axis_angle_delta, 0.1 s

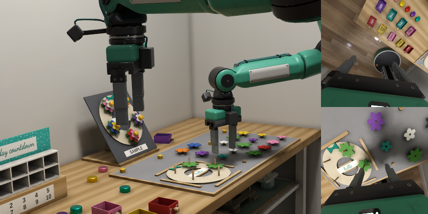R 348 -281 70, 0 -1 -100, -65 -76 0, 63. L 467 363 310, 0 0 -100, 0 -100 0, 110. Base. Camera 236 1246 483, 19 -96 -18, -98 -19 -4

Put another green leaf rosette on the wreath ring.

right position: -3.3 -4.3 0.1; rotation: 0.00 0.01 1.00 8.0
left position: 0.0 0.0 0.0; rotation: 0.73 -0.68 0.05 0.1
base: 0.0 0.0 0.0
